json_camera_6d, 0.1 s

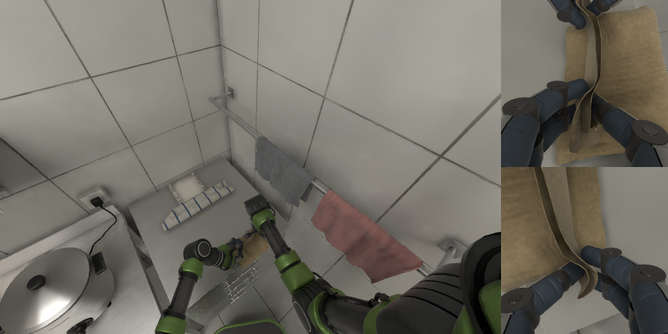R 37 288 934, -12 40 91, -57 -78 26, 0, tips 0 -7 146, 12 5 148, -12 4 147. L -47 343 886, 42 -1 91, 57 78 -25, 0, tips 0 5 146, 12 -5 148, -12 -4 148. Base. Head -8 48. Camera 1213, 0 -67 -74
{"right": {"position": [0.037, 0.288, 0.934], "rotation": [-0.811, 0.492, -0.317, -0.574, -0.775, 0.264], "gripper": 0.000, "thumb": [0.000, -0.007, 0.146], "index": [0.012, 0.005, 0.148], "middle": [-0.012, 0.004, 0.147]}, "left": {"position": [-0.047, 0.343, 0.886], "rotation": [0.705, -0.627, -0.333, 0.573, 0.779, -0.253], "gripper": 0.000, "thumb": [0.000, 0.005, 0.146], "index": [0.012, -0.005, 0.148], "middle": [-0.012, -0.004, 0.148]}, "base": [0.000, 0.000, 0.000], "head": [-0.139, 0.838]}

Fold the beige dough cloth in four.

{"right": {"position": [0.028, 0.288, 0.951], "rotation": [-0.805, 0.494, -0.329, -0.587, -0.742, 0.325], "gripper": 0.000, "thumb": [0.000, 0.011, 0.137], "index": [0.012, -0.011, 0.140], "middle": [-0.012, -0.009, 0.140]}, "left": {"position": [-0.057, 0.344, 0.902], "rotation": [0.678, -0.664, -0.316, 0.585, 0.747, -0.315], "gripper": 0.000, "thumb": [0.000, -0.014, 0.136], "index": [0.012, 0.011, 0.140], "middle": [-0.012, 0.013, 0.140]}, "base": [0.000, 0.000, 0.000], "head": [-0.142, 0.838]}
